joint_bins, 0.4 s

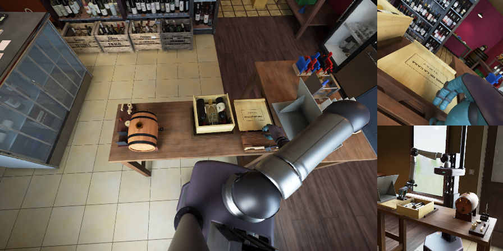R joints 39 81 -7 93 -63 -60 10, 497 -204 40, 32 11 -94, 90 29 34, 20, tips 15 30 124, 23 64 125, 6 64 125, -10 40 66, -22 39 60. Torso joints 925. Base. Camera 3 167 939, 42 11 -90, 25 -97 0

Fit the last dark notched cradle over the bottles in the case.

128 128 128 128 128 128 128 40 128 131 128 128 125 128 128 124 128 128 128 128 128 128 128 128 128 128 128
